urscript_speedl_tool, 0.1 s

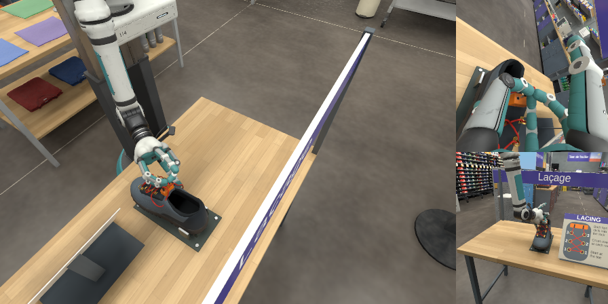R -173 640 374, 52 31 -80, -85 5 -53, 1, tips 0 -8 134, 90 -30 145, 6 6 134, -6 7 134, -100 -33 140. Base. Camera 849, 0 80 61, 100 0 0

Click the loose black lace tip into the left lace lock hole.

speedl(in_tool([-0.005, -0.004, 0.006, 0.00, 0.08, -0.01]), a=5)
rq_move(255)
set_thumb([0.000, 0.000, 0.000])
set_index([0.000, 0.000, 0.000])
set_middle([0.000, 0.000, 0.000])
set_ring([0.000, 0.000, 0.000])
set_little([0.000, 0.000, 0.000])
set_base([0.000, 0.000, 0.00])
